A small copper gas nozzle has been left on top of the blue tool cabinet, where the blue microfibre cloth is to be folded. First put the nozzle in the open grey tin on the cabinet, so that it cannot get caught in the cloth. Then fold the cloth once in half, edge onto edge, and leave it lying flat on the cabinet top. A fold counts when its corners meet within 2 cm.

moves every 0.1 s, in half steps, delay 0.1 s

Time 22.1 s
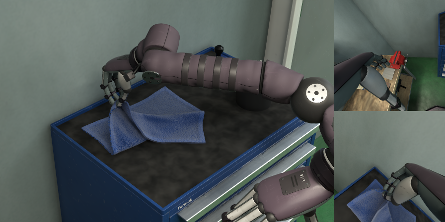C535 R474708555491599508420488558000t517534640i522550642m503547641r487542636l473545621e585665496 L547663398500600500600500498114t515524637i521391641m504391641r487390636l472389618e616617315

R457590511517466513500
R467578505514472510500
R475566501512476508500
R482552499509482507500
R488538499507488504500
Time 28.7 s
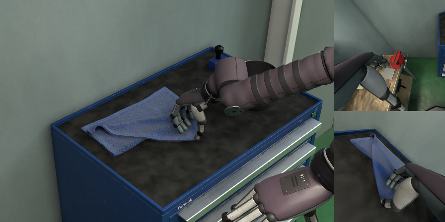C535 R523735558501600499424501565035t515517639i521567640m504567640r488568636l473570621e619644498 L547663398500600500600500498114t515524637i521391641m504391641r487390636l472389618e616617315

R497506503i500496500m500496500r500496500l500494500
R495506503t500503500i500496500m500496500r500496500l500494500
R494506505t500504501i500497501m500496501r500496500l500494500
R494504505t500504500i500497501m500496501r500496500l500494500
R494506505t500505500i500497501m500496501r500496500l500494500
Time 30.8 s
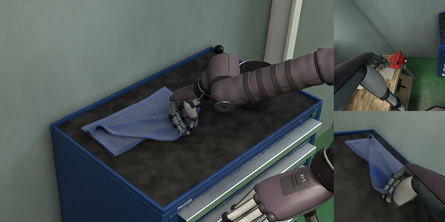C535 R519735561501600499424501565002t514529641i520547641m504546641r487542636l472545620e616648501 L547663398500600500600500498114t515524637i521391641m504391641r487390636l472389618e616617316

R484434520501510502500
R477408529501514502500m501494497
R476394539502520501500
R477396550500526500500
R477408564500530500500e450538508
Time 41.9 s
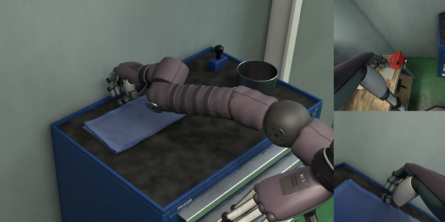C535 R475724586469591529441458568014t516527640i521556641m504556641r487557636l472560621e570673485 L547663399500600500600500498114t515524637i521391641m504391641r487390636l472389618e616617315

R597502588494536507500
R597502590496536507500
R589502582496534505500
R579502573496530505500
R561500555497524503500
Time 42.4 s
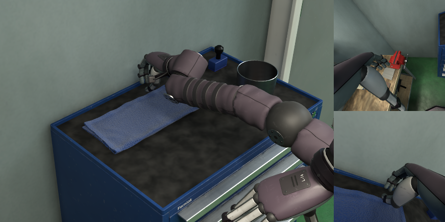C535 R494726605473590533462459583014t516527640i521556641m504556641r487557636l472560621e572676489 L547663399500600500600500498114t515524637i521391641m504391641r487390636l472389618e616617315

R549500541498518501500
R529498523499510502500
R516496511
R506498502500502500500
hold
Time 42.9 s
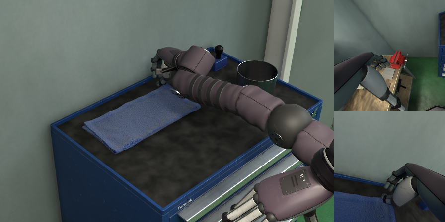C535 R501726612474590534471459587014t516527640i521556641m504556641r487557636l472560621e574680492 L547663398500600500600500498114t515524637i521391641m504391641r487390636l472389618e616617315

hold
hold
R514500508502500501500
R526504520506500502500
R538512534508500502500
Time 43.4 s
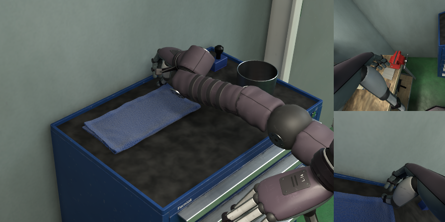C535 R502726613475590534471459587014t516527640i521556641m504556641r487557636l472560621e574681493 L547663398500600500600500498114t515524637i521391641m504391641r487390636l472389618e616617315

R540518543512500503500
R530524540513500506500
R516528532514500508500
R505526518
R502520509
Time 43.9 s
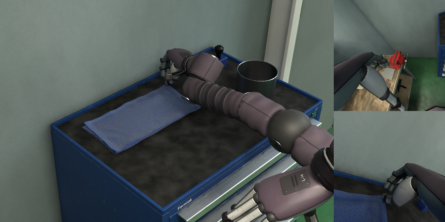C535 R508731621472587541473452583014t516527640i521556641m504556641r487557636l472560621e575686496 L547663399500600500600500498114t515524637i521391641m504391641r487390636l472389618e616617315

R501512502
R502510501
Rt499500500
Rt499499500
hold
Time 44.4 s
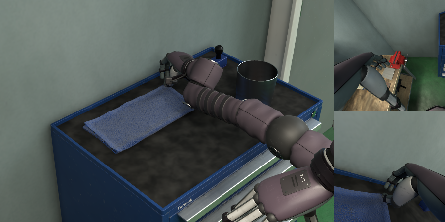C535 R507733622471586543473450582012t516529639i521556641m504556641r487557636l472560621e575691496 L547663398500600500600500498114t515524637i521391641m504391641r487390636l472389618e616617315

Rt499497500
hold
Rt498496501
R505492497
R508474494
R515450484499500498500t498482501i500512500m500512500r500512500l500510500
R526424466493496494500t499468499i500523500m500519500r501519500l500518501
R538412447487492488500t501477499m500520500
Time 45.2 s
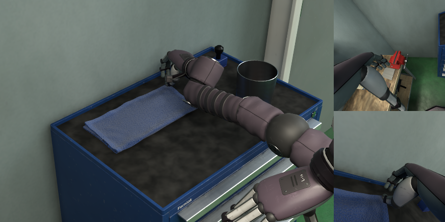C535 R508731622471586542473450583021t514523640i521559641m504559641r487560636l472562621e574687495 L547663399500600500600500498114t515524637i521391641m504391641r487390636l472389618e616617315

R548412428480488482500t501492499r500512500l500512499
R553418417477486479500t501503500l500507499
R552420413473484478500
R555420412473484478500
R557418412473484478500e591406489
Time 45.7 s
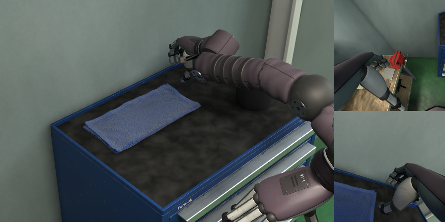C535 R518715609479593530462464585060t515504640i521579641m504579641r487580636l472582621e584657490 L547663398500600500600500498114t515524637i521391641m504391641r487390636l472389618e616617315

R558418413474484476500e581422486
R558420415474486476500e571436485
R554424420475486478500
R548434428476488481500
R541448443480490484500
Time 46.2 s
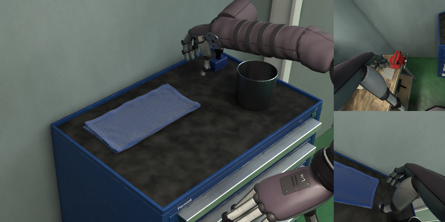C535 R529699590492599511449487585060t515504640i521579641m504579641r487580636l472583621e600640486 L547663398500600500600500498114t515524637i521391641m504391641r487390636l472389618e616617315

R531460457485494487500
R522474473490496491500
R513484483
hold
hold
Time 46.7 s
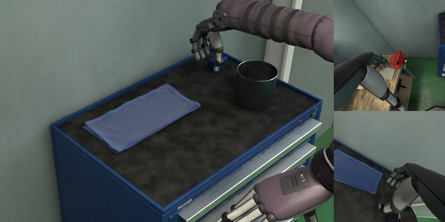C535 R535692581500600501444499583060t515504640i521579641m504579641r487580636l472583621e605636484 L547663398500600500600500498114t515524637i521391641m504391641r487390636l472389618e616617315

hold
R502498499
hold
hold
R502498499
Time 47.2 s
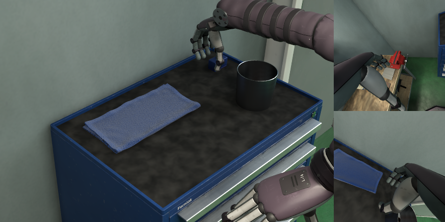C535 R535692581500600500444500583060t515504640i521579641m504579641r487580636l472583621e605636484 L547663399500600500600500498114t515524637i521391641m504391641r487390636l472389618e616617315

hold
hold
hold
hold
hold
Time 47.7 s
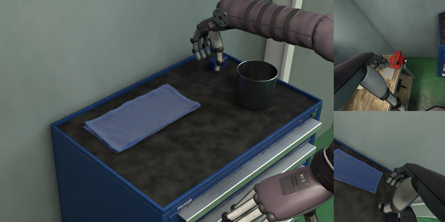C535 R535692581500600500444500583060t515504640i521579641m504579641r487580636l472583621e605636485 L547663398500600500600500498114t515524637i521391641m504391641r487390636l472389618e616617315

done
